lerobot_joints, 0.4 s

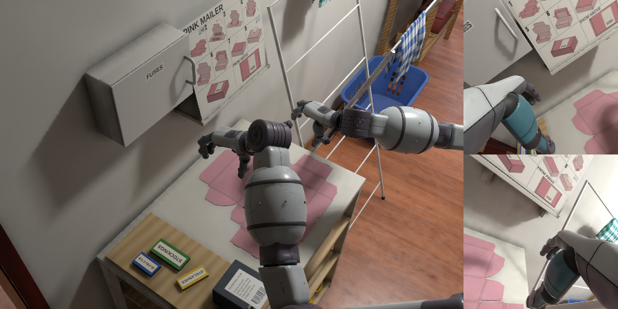R joints 41 41 -37 107 -1 -75 62, 761 -299 951, 33 -14 -93, 87 -34 36, 96, tips 22 0 153, 30 116 155, 6 117 154. L joints 63 25 -41 99 21 -86 41, 814 89 1086, 16 0 -99, -99 0 -16, 96, tips 22 0 153, 30 -116 155, 6 -117 154. Torso joints 543. Base. Camera 249 825 2094, 41 -55 -73, -80 -60 0
{"right_j1.pos": 41.2, "right_j2.pos": 40.9, "right_j3.pos": -37.0, "right_j4.pos": 107.3, "right_j5.pos": -1.0, "right_j6.pos": -74.8, "right_j7.pos": 62.3, "right_grip.pos": 81, "right_thumb_x.pos": 21.7, "right_thumb_y.pos": -0.1, "right_thumb_z.pos": 153.3, "right_index_x.pos": 29.8, "right_index_y.pos": 116.1, "right_index_z.pos": 154.8, "right_middle_x.pos": 5.8, "right_middle_y.pos": 116.8, "right_middle_z.pos": 154.5, "left_j1.pos": 62.8, "left_j2.pos": 24.6, "left_j3.pos": -41.3, "left_j4.pos": 99.3, "left_j5.pos": 20.9, "left_j6.pos": -86.1, "left_j7.pos": 41.2, "left_grip.pos": 81, "left_thumb_x.pos": 21.7, "left_thumb_y.pos": 0.0, "left_thumb_z.pos": 153.4, "left_index_x.pos": 29.7, "left_index_y.pos": -116.2, "left_index_z.pos": 154.8, "left_middle_x.pos": 5.9, "left_middle_y.pos": -116.7, "left_middle_z.pos": 154.4, "t1.pos": 542.6, "forward.pos": 0.0, "left.pos": 0.0, "turn_left.pos": 0.0}

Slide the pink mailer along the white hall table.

{"right_j1.pos": 43.2, "right_j2.pos": 35.4, "right_j3.pos": -39.4, "right_j4.pos": 90.7, "right_j5.pos": -5.4, "right_j6.pos": -62.4, "right_j7.pos": 64.1, "right_grip.pos": 75, "right_thumb_x.pos": 21.6, "right_thumb_y.pos": 3.4, "right_thumb_z.pos": 153.6, "right_index_x.pos": 29.8, "right_index_y.pos": 111.9, "right_index_z.pos": 154.3, "right_middle_x.pos": 5.8, "right_middle_y.pos": 112.6, "right_middle_z.pos": 154.5, "left_j1.pos": 51.0, "left_j2.pos": 26.6, "left_j3.pos": -45.7, "left_j4.pos": 100.7, "left_j5.pos": 4.5, "left_j6.pos": -70.0, "left_j7.pos": 49.8, "left_grip.pos": 75, "left_thumb_x.pos": 21.4, "left_thumb_y.pos": -3.5, "left_thumb_z.pos": 153.7, "left_index_x.pos": 29.7, "left_index_y.pos": -111.9, "left_index_z.pos": 154.3, "left_middle_x.pos": 5.9, "left_middle_y.pos": -112.5, "left_middle_z.pos": 154.4, "t1.pos": 542.5, "forward.pos": -0.1, "left.pos": -0.1, "turn_left.pos": 0.0}
